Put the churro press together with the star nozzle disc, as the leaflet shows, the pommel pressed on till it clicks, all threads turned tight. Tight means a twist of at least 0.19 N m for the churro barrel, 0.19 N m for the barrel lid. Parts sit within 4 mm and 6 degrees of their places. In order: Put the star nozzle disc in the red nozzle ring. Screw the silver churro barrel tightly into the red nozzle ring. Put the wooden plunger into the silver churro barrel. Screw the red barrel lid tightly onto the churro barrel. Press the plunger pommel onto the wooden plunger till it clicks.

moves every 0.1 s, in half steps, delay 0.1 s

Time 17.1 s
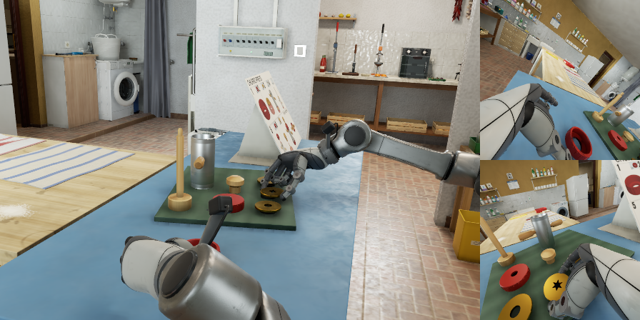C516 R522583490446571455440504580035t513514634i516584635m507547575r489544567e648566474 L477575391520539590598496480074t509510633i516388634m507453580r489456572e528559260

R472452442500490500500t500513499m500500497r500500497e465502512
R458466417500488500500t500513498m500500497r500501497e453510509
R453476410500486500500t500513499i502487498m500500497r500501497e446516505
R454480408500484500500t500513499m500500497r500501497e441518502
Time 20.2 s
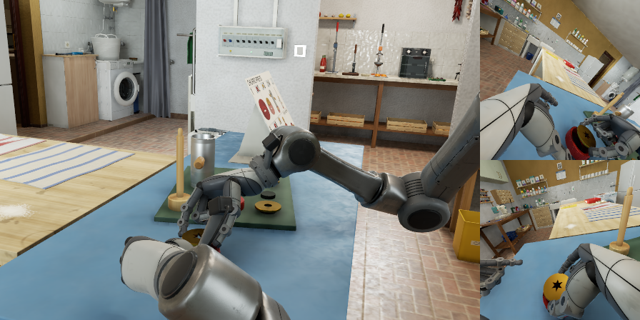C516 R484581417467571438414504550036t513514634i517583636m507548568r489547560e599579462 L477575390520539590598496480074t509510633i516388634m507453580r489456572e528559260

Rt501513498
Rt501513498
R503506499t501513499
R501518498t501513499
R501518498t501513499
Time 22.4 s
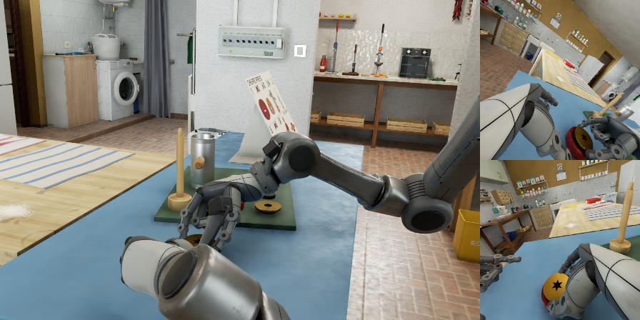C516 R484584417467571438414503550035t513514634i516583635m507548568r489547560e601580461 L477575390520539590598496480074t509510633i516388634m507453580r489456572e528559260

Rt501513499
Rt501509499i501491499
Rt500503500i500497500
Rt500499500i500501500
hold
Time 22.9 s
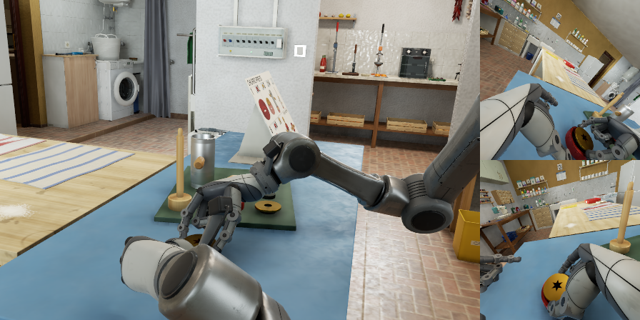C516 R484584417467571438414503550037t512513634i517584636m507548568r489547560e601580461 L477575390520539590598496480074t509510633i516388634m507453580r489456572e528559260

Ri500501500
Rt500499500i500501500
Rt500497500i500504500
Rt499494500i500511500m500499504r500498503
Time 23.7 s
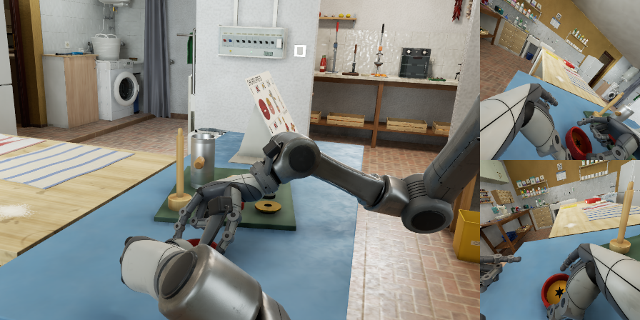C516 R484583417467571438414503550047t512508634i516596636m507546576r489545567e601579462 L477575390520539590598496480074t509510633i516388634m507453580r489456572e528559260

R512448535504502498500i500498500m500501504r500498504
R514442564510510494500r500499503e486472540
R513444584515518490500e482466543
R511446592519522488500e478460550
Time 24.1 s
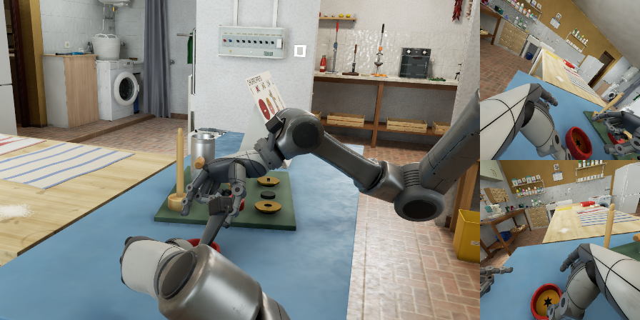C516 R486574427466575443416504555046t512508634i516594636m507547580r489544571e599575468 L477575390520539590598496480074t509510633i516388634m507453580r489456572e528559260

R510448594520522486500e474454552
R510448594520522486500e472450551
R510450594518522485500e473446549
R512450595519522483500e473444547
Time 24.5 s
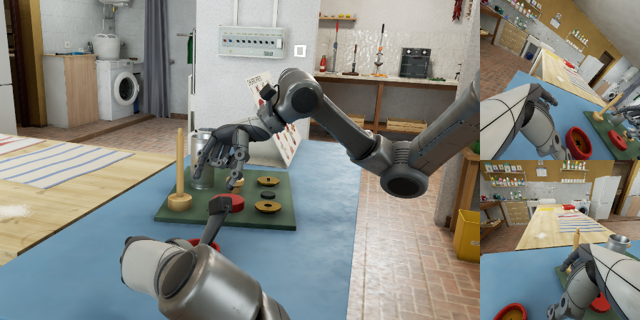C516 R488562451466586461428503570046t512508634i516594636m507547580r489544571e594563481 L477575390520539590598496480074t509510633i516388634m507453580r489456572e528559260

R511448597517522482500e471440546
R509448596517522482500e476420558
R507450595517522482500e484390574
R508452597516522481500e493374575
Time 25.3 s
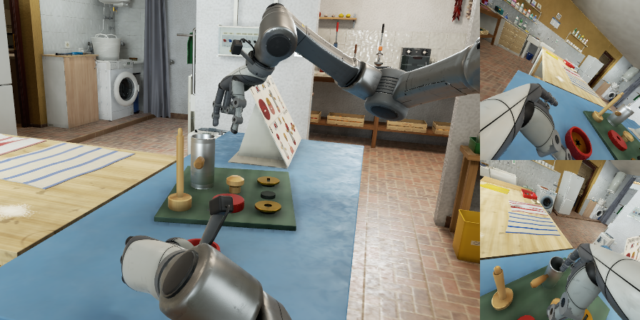C516 R490546495484598491455501589046t512508634i516594636m507547580r489544571e589523504 L477575391520539590598496480074t509510633i516388634m507453580r489456572e529559260

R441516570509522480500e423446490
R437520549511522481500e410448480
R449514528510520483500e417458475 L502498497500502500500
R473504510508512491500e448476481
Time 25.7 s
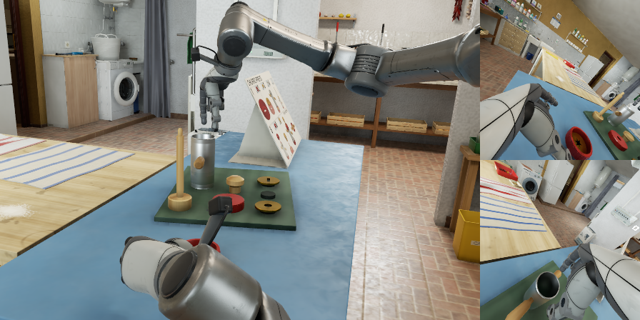C516 R478550508499600498471501596046t512508634i516594636m507547580r489544571e573512501 L477575391521539590598496479074t509510633i516388634m507453580r489456572e528559260

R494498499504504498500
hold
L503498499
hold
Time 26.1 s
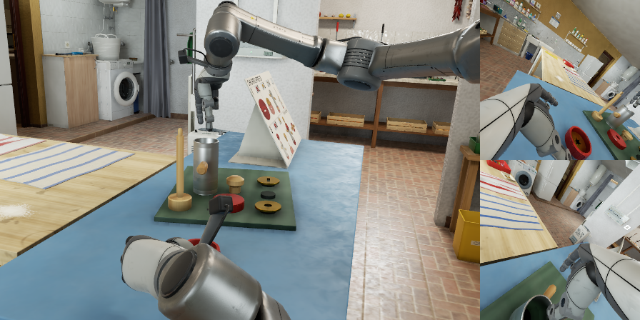C516 R478550508500600500472500596046t512508634i516594636m507547580r489544571e571510500 L478575391521539590598496479074t509510633i516388634m507453580r489456572e528559260

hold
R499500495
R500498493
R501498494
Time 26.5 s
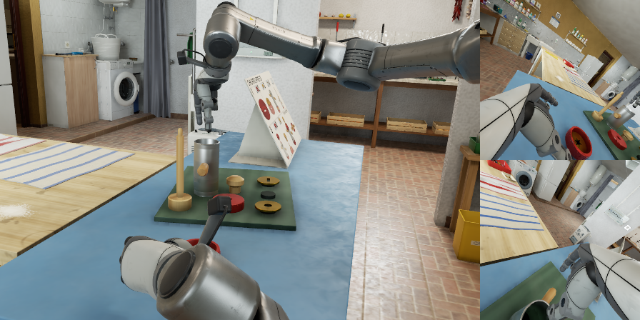C516 R477550508500600500472500596046t512508634i516594636m507547580r489544571e570511500 L477575391521539590598496479074t509510633i516388634m507453580r489456572e528559260

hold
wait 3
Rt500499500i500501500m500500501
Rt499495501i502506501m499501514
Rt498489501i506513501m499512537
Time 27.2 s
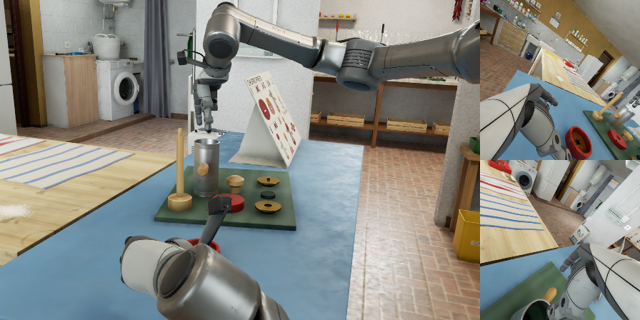C516 R477550508500600500472500596047t512508634i516594636m507547581r489544571e570511500 L477575391521539590598496479074t509510633i516388634m507453580r489456572e528559260

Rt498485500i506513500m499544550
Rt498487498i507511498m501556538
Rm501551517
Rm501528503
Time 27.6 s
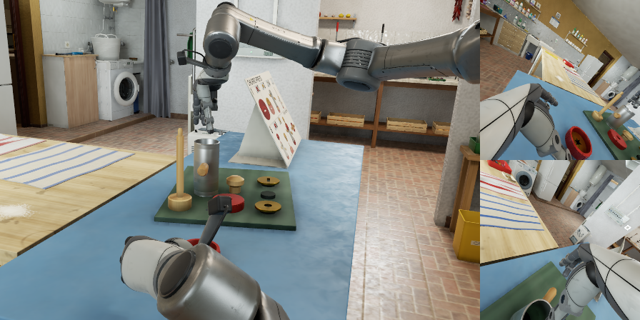C516 R477550508500600500472500596097t509491633i524608636m506600635r489544571e570511500 L477575391521539590598496479074t509510633i516388634m507453580r489456572e528559260

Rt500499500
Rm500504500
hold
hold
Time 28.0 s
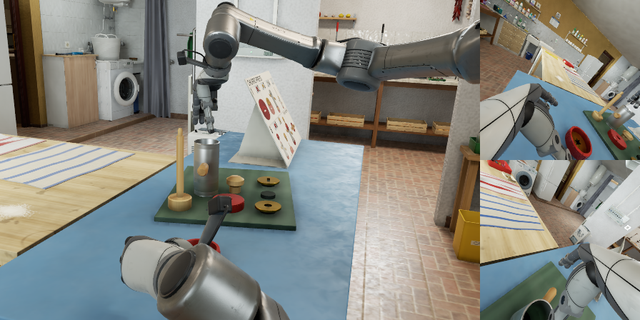C516 R477550508500600500472500596104t509490633i525608636m506612635r489544571e570511500 L477575391521539590598496479074t509510633i516388634m507453580r489456572e528559260

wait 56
R508504470500496500500t500502501m500499500e497492501 L508512521
R516514445500494500500t501506501i501501499m500495500e499492502 L514528543
R519524439500494500500t501505500i501500499 L518536557
R516532445500492500500t500503500m500495500 L520538560
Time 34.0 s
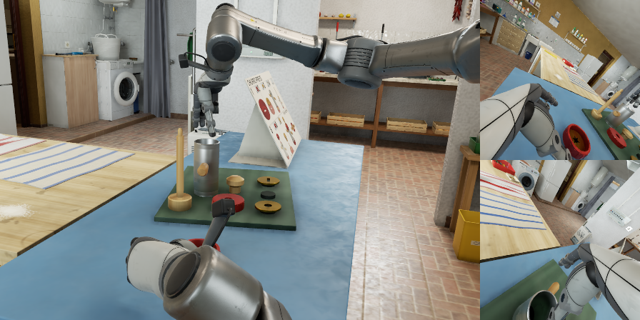C516 R479553501500600500469500595099t509493634i525606637m506609635r489544571e572510501 L479579397521539590598496479074t509510633i516388634m507453580r489456572e530565268

R511538462m500495500 L518534557
R506538482i500504498m500495500 L516526549
R503524495t500498499i500505498 L512518542
Rt499501500m500497500r500500499 L509512536
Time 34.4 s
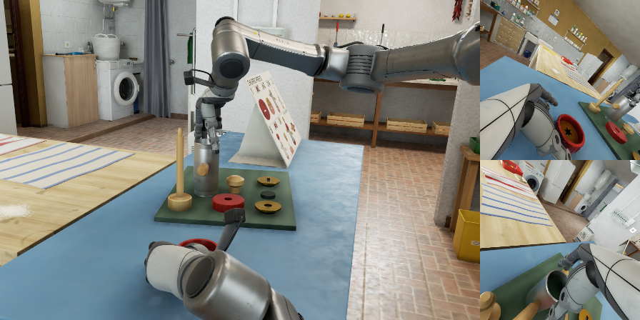C516 R481560494500600500467500594092t510496635i526603637m506604635r489544571e572513500 L482586408521539590598496479074t509510633i516388634m507453580r489456572e532570277

Rt500501500i500508498m501500500r500499500 L507504520
Rt501505500i500504498
Rm500501500
Ri500499499
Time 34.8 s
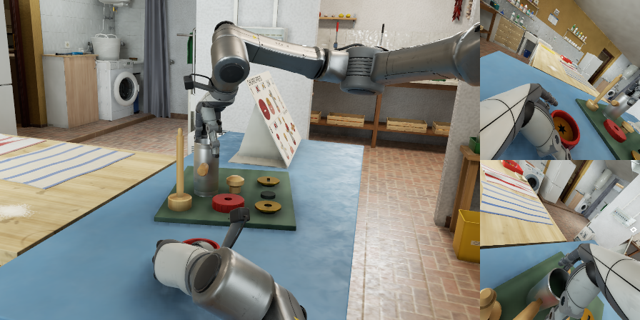C516 R481561494500600500467500594092t510497634i525608636m507602635r489543571e572514500 L483588413521539590598496479074t509510633i516388634m507453580r489456572e534573282

Ri500497500r500501500
Rt500502500i500499500m500499500
R503496499t500500501i500496500m500500501
R504496500t500499500m500500501
Rt500499500m500501500
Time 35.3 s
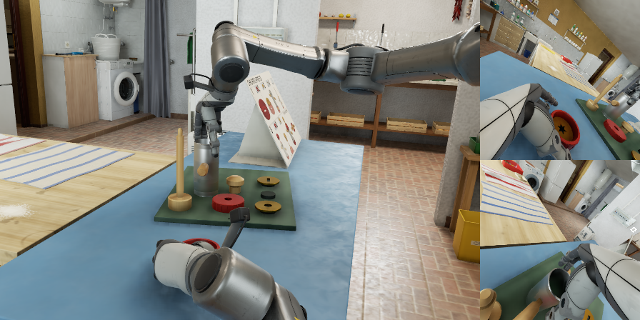C516 R481561495500600500467500594087t510500634i525605636m507602635r489544571e572514500 L483588413521539590598496479074t509510633i516388634m507453580r489456572e534573282

hold
Rm500500499
hold
R502496497
Lr500500499
hold
hold
hold
hold
Lr500500501
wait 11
Lr500501500
hold
hold
hold
Lr500499500
hold
hold
Ri500499500m500499500 Lt500497501i500505502
Rt501504500i500496500m500495500 Lt501494501i500509502
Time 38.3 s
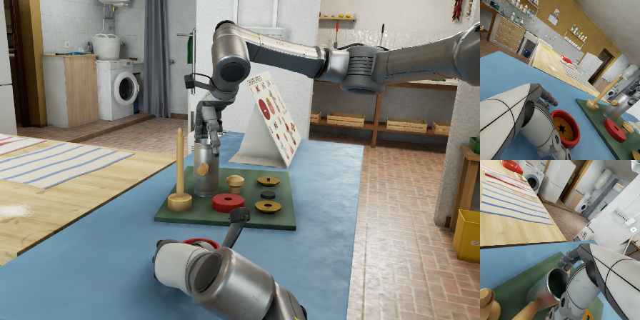C516 R481561495500600500467500594087t510499634i525602635m507603635r489544571e573514500 L483588413521539590598496479074t509510633i516388634m507453580r489457571e534573282

Ri500495500 Lt501491501i500512501
Rt501504500i500495500m500495500 Lt502489500i500512500
Rt501504500i500495500m500495500 Lt502491499i500509499
Rt501504500i500495500m500495500 Lt501491500i500509500
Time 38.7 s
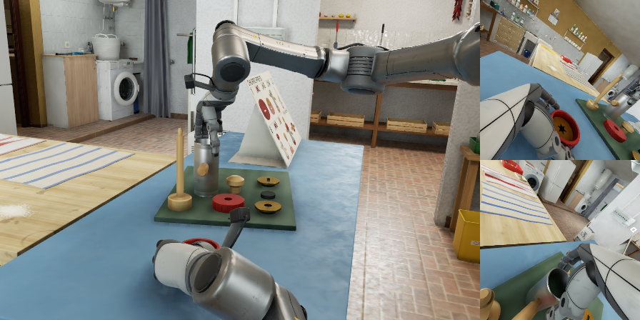C516 R481561495500600500467500594077t511504634i525597635m507597635r489544571e573514500 L483588413521539590598496479055t511499634i516403636m507453580r489457571e534573282

Rt501504500i501495500m500495500 Lt501491500i500504500
Rt501504500i501495500m500495500 Lt501495500i500499500
Rt501504500i500495500m500495500 Lt500498500i500503500
Rt501504500i500495500m500495500 Lt500491500i501513500m500500498r500500498
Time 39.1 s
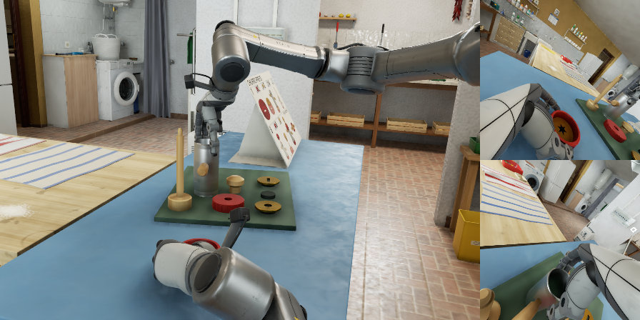C516 R481561495500600500467500594066t512509634i526590635m507591635r489544571e573514500 L483588413521539590598496479047t512492634i516405635m507453580r489456572e534573282

Rt501505500i500495500m500495500 Lt501483499i502522498m500500496r500500497
Rt501505500i500495500m500495500 Lt501479499i502524498r500500497
Rt501505500i500495500m500495500 Lt501477498m500500497r500500497
Rt500501500i500499500m500499500 Lt501476498i501523498m500500497r500500497
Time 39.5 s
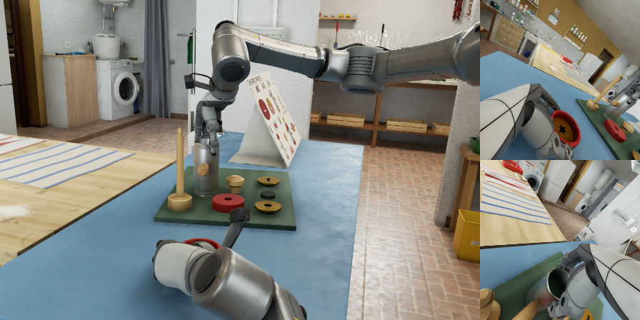C516 R481561495500600500467500594056t512513634i526585636m507585635r489544571e573514500 L483588413521539590598496479045t512492634i517409635m507453576r489456569e534573282

Rt500510499i499496499m500497499r500500498 Lt501476498m500500497r500500497
Rt501519498i499492499m500493498r500500497 Lt501476498m500500497r500500497
R502496497t501523497i499489499m500490498r500500497 Lt501477498m500500497r500499497
R504472493t501521497i499489499r500500497 Lt501477498m500500497r500499497
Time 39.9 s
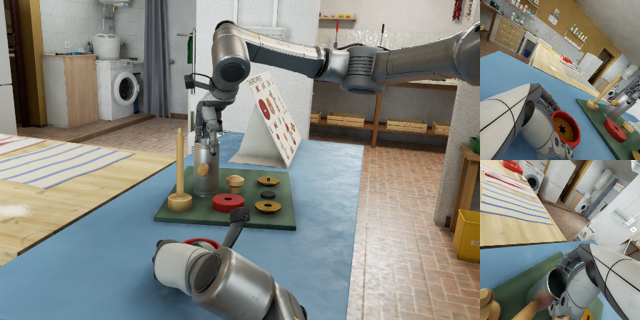C516 R481561495500600500467500594054t513514634i526585635m507585635r489544570e573514500 L483588413521539590598496479045t512492634i516409636m507453573r489456565e534573282

R507444483500496500500t501522496i499487498m500488497r500500497 Lt501477498m500500497r500499497
R519442460500484500500t501522496m500488497r500500497e506456510 Lt501476498m500499497
R530460432500470500500t501522496r500500497e516468512 Lt501476498r500499498
R538472420500464500500t501522496r500501497e521482512 Lt501476498i502523497m500499498
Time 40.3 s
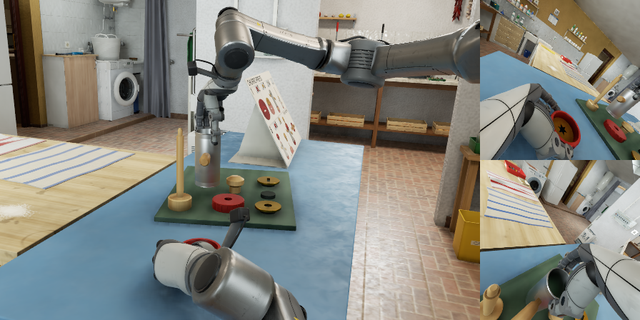C516 R483553491500600500462500592053t513515634i526584635m507584635r489544566e573508502 L483588413521539590598496479045t512492634i516409636m507453569r489455562e534573282

R538478416500462500500t501523496r500501497e517494507 Lt501477498r500498499
R535482416498462499500t501523497m500489498r500501497e510496503 Lt501477498
R533482415498462499500t501523497 Lt501477498
R529486410499462497500t501523496r500501498 Lt501476498
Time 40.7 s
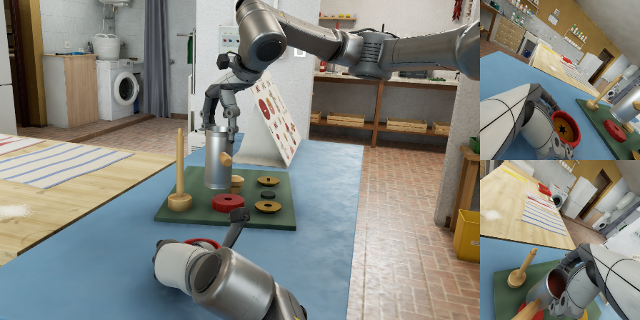C516 R490549474499600500438499579053t513515634i526584635m507584635r489545562e578505504 L483588413521539590598496479046t512492634i516409636m507452567r489453560e534573282

R523488409498462499500t501523496 Lt501476498
R512494408498462499500t501523496r499501499 Lt501477498
R500500409498462499500t501523496 Lt501477498
R488502410498462499500t501523496 Lt501476498
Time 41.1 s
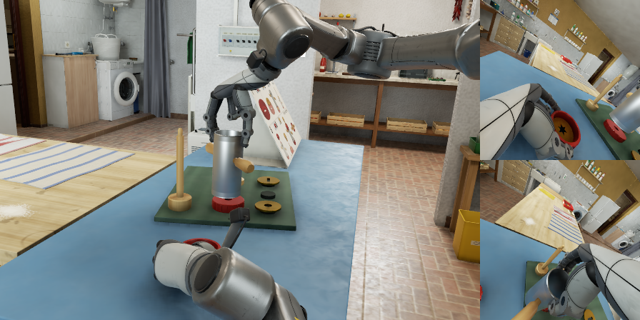C516 R495547453500600500417500555053t513515634i526584635m507584635r489546560e574506502 L483588413521539590598496479046t512492634i516409636m507452567r489453560e534573282

R482506408500462500500t501523496 Lt501476498
R478508411500462500500t501523496e449530468 Lt501477498
R474508413497462501500t501523496 Lt501477498
R473510415497462501500t501523496m499489497 Lt501476498
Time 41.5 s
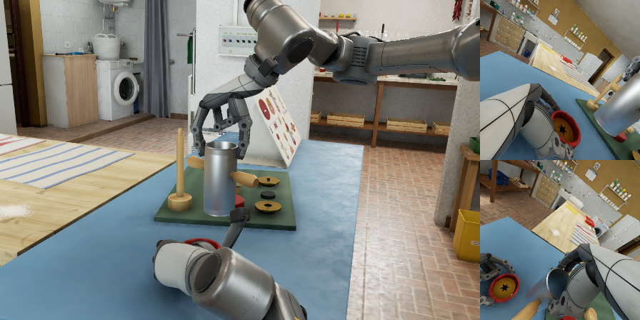C516 R491549436500600501406500533053t513515634i526584635m507584635r488546560e566509498 L483588413521539590598496479046t512492634i516409636m507452567r489453560e534573282

R474510418500462500500t502523496 Lt501476498
R479514432500470500500t502523496 Lt501477498
R486524452499478502500t502523496 Lt501477498
R494518475499486502500t502523496 Lt501477498
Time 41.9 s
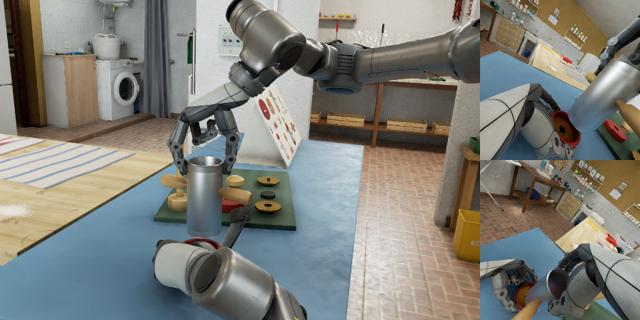C516 R485552419501600501400501507053t513515634i526584635m507584635r488546560e556513491 L483588413521539590598496479046t512492634i516409635m507452567r489453560e534573282

Rt501523496 Lt501476498
Rt501523496 Lt500476498
Rt501523496 Lt500476498
Rt501523496 Lt500476498
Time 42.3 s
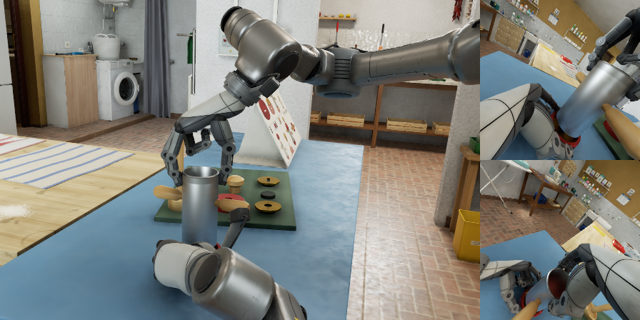C516 R484555416500600500400500501053t513515634i526584635m507584635r488546560e555515490 L483588413521539590598496479046t512492634i516409635m507452567r489453560e534573282

Rt501523496 Lt500476498
Rt501523496 Lt500476498
Rt501523496 Lt500476498
Rt501523496 Lt500476498
Rt501523496 Lt500476498
Rt501523496 Lt500476498
Rt501523496 Lt500476498
R502500497t501523496 Lt500476498
R504512498t501523496 Lt500476498
R504518498t501523496 Lt500476498
Rt501523496 Lt500476498
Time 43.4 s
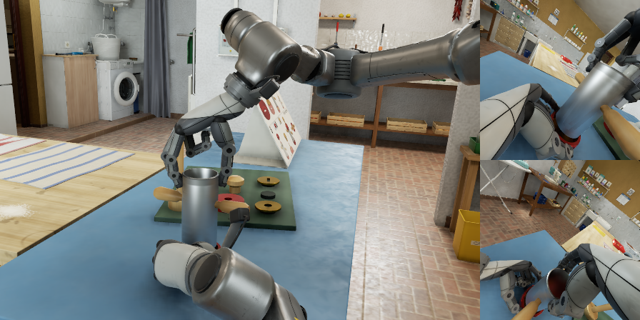C516 R484556416500600500400500501053t513515634i526584635m507584635r488546560e556516490 L483588413521539590598496479046t512492634i516409635m507452567r489453560e534573282

Rt501523496 Lt500476498
Rt501523496 Lt500476498
Rt501523496 Lt500476498
R503496499500518500500t502529494i498486498m500487496 Lt500476498
R503500499500560500500t502530494i498485498m500486496 Lt500476498
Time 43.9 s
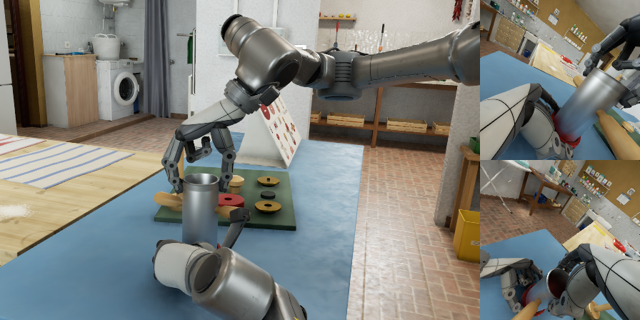C516 R484558417500600500400500502053t513515634i526584635m507584635r488546560e555517489 L483588413521539590598496479046t512492634i516409635m507452567r489453560e534573282

R501502498500594500500t502530494 Lt500476498
R502502497500608500500t502530493 Lt500476498
R503502495503610499500t502530493 Lt500477498
R503504495503610499500t502530493 Lt500477498
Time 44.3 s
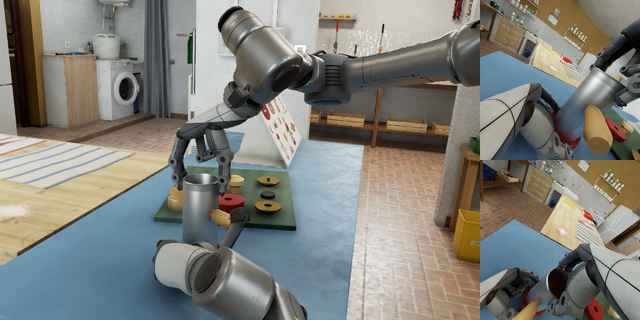C516 R484558417500600498424501564053t513515634i526584636m507583635r488546560e542520475 L483588413521539590598496479046t512492634i516409635m507452567r489453560e534573282

R503502495504612498500t502530494 Lt500476498
R502500501504614498500t501529494i498484497 Lt500476498
R502500501501612498500t501529494 Lt500476498
R502500501501612498500t501529494 Lt500476498
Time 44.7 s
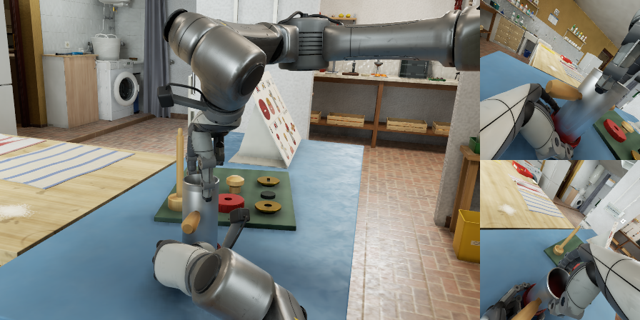C516 R485559416499600500495500600053t513515634i526584636m507584635r488546560e528494462 L483588413521539590598496479046t512492634i516409635m507452567r489453560e534573282

R502500501501612498500t501529494 Lt500476498
R502500501500610500500t501530494 Lt500476498
R502502501500610500500t501529494 Lt500476498
R502502501498612499500t501529494 Lt500476498
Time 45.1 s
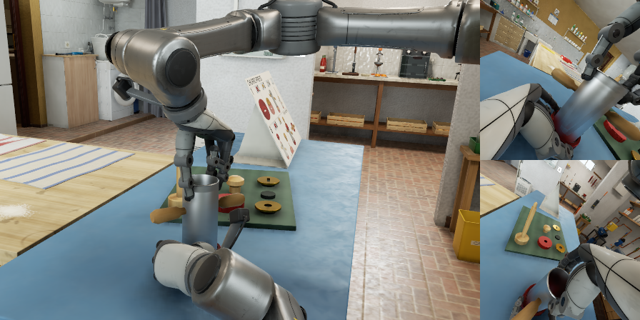C516 R485559416499600500570501571053t513515634i526584635m507584635r488546560e524493455 L483588413521539590598496479046t512492634i516409635m507452567r489453560e534573282

R503502502498612499500t501529494 Lt500476498
R503504502498610499500t501529494i499484497 Lt500476498
R503504502500610500500t501530494 Lt500476498
R503504502500612500500t501530494 Lt500476498
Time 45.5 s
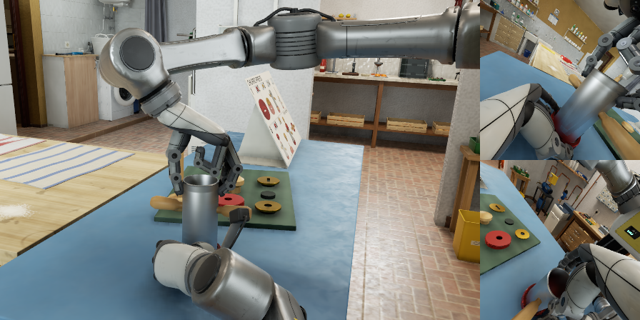C516 R485559416500600500600500497053t513515634i526584635m507584635r488546560e528501461 L483588413521539590598496479046t512492634i516409635m507452567r489453560e534573282

R503504502498612499500t501530494 Lt500476498
R503504502497610501500t501530494 Lt500476498
R503504502497610501500t501530494i498485498 Lt500476498
R503504502497612501500t501530494 Lt500476498
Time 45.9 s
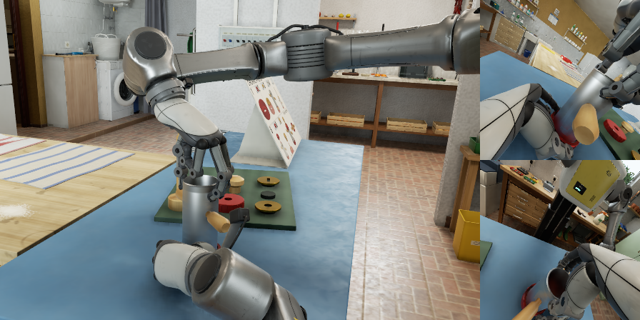C516 R484559416500600501566501425053t513515634i526584635m507584635r488546560e539506476 L483588413521539590598496479046t512492634i516409635m507452567r489453560e534573282

R502504501497612501500t501530494 Lt500476498
R503504502497612501500t501530494 Lt500477498
R503504502497612501500t501530494 Lt500476498
R503502502499610502500t501530494 Lt500476498
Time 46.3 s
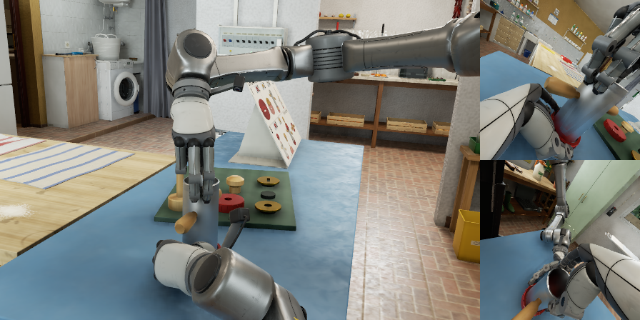C516 R484559416500600501499501400053t513515634i526584636m507584635r488546560e550506488 L483588413521539590598496479046t512492634i516409635m507452567r489453560e534573282

R503502499497592501500t501530494 Lt500476498
R503502499496552502500t501530494 Lt499476498
Rt501530494 Lt499476498
R504500498500502500500t501530494i498485497 Lt499476498
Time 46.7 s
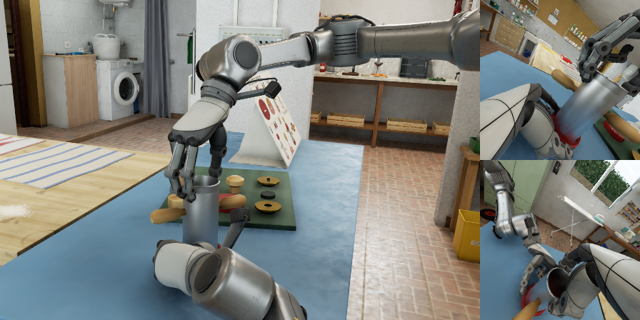C516 R484559416500600500440500420053t513515634i526584636m507584635r488546560e559497495 L483588413521539590598496479046t512492634i516409635m507452567r489453560e534573282

Rt501530494 Lt499476498
Rt501530494 Lt499476498
R503496499t501530494 Lt499476498
Rt501530494 Lt499476498
Rt501530494 Lt499476498
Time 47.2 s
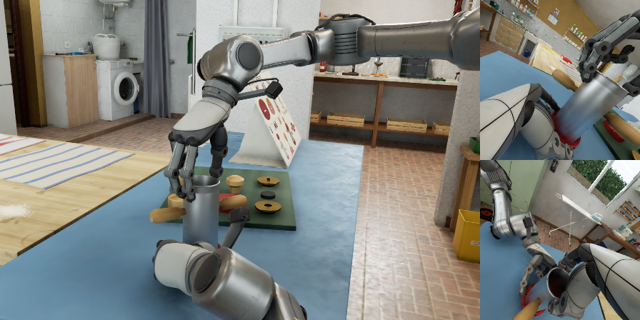C516 R484559416500600500440500420053t513515634i526584635m507584635r488546560e559497495 L483588413521539590598496479046t512492634i516409635m507452567r489453560e534573282

Rt501530494 Lt499476498
R502498497t501521497i499489499m500490498 Lt499476498
Rt500506500i500497500m500497500 Lt499476498
Rt500499500i500501500m500501500 Lt499476498
Lt499476498
Ri500501500m500501500 Lt499476498
Rt500499500i500501500 Lt499476498
Rt500497500i500503500m500503500 Lt499476498
Rt499494500i499507500m500507500r500499504 Lt499476498
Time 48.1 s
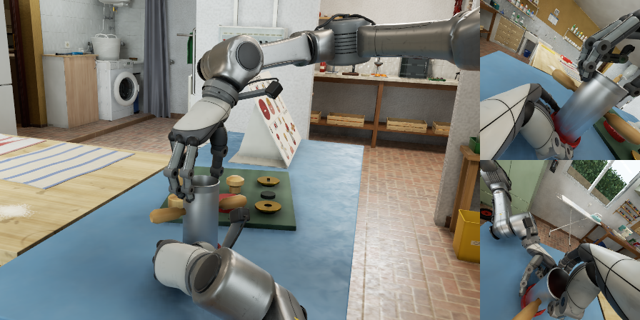C516 R484559416500600500440500420058t512512634i527586636m507586635r488546560e559497495 L483588413521539590598496479046t512492634i516409635m507452567r489453560e534573282

Rt499493500i499509500m500510500r501497506 Lt499476498
Rt499496500i499506500m500507500r501498508 Lt499476498
Rm500503500r500499506 Lt499476498
Rr500500505 Lt499476498
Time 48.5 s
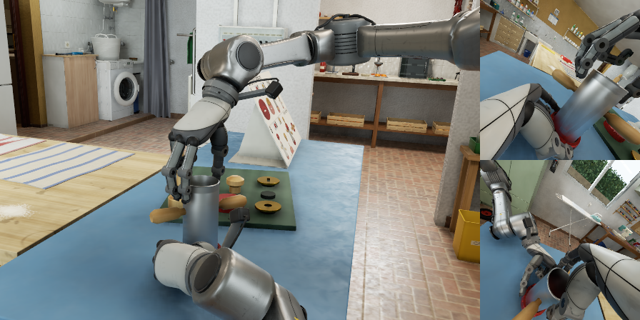C516 R484559416500600500440500420073t511506634i525595636m507595635r489544567e559497495 L483588413521539590598496479046t512492634i516409635m507452567r489453560e534573282

R501500498500492500500 Lt499476498
R501502498500456500500 Lt499476498
R504504498500420500500r500500501 Lt499476498
R501502498500404500500 Lt499476498
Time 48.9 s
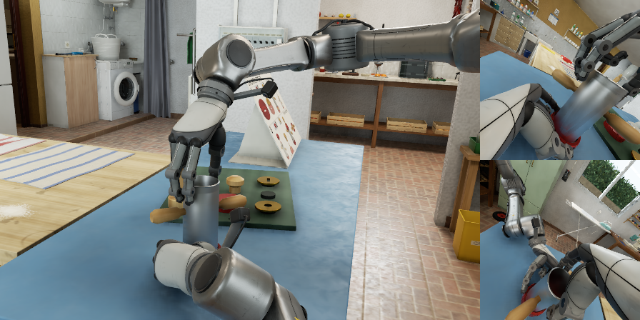C516 R484560416500600500459500409073t511506634i525595636m507595635r489544571e558500494 L483588413521539590598496479046t512492634i516409635m507452567r489453560e534573282

R502500497500398500500 Lt499476498
R502496497500394500500 Lt499476498
R502496497503394499500 Lt499476498
R502496497503394499500 Lt499476498
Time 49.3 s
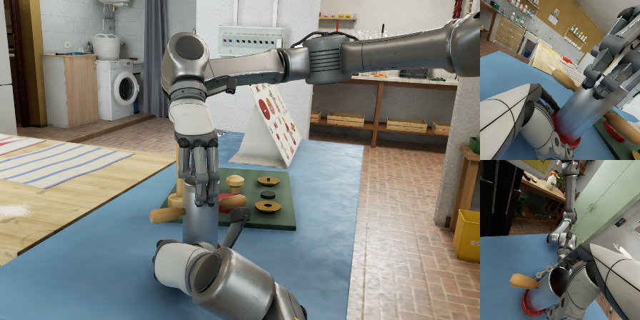C516 R484560416499600499534499406073t511506634i525595636m507595635r489544571e547507484 L483588413521539590598496479046t512492634i516409635m507452567r489453560e534573282

R502496497503394499500 Lt499476498
R502496497503394499500 Lt499476498
R502498497504396500500e442448422 Lt499476498
R502498497504394500500e448414423 Lt499476498
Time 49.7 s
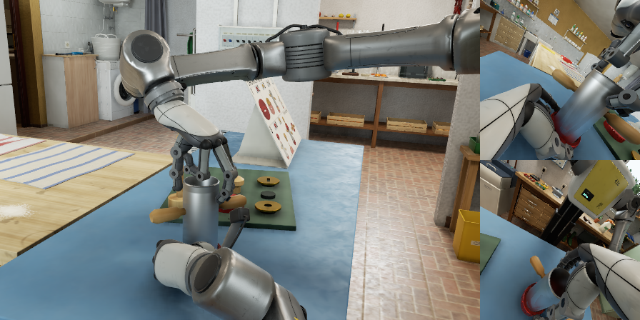C516 R484560416500600498594500467073t511506634i525595636m507595635r489544571e530501465 L483588413521539590598496479046t512492634i516409635m507452567r489453560e534573282

R501494498504394500500e457398424 Lt499476498
R503492499504394500500e466396424 Lt499476498
R503496502504396500500e480416440 Lt499476498
R502496504503394502500 Lt499476498
